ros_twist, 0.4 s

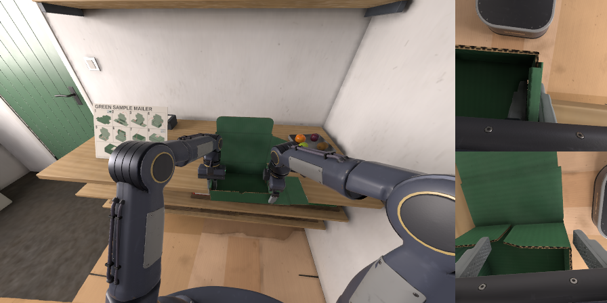R 483 -121 915, 24 0 -97, -97 2 -24, 110. L 471 125 869, -29 -1 -96, -3 100 0, 9. Base. Camera 55 21 1416, 79 7 -61, 10 -100 1

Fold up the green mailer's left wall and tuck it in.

right_twist: {linear: {x: 0.004, y: 0.000, z: -0.002}, angular: {x: 0.00, y: 0.00, z: 0.00}}
right_gripper: {position: 0.109}
left_twist: {linear: {x: 0.003, y: -0.001, z: 0.047}, angular: {x: 0.00, y: -0.01, z: 0.00}}
left_gripper: {position: 0.019}
cmd_vel: {linear: {x: 0.000, y: 0.000}, angular: {z: 0.000}}
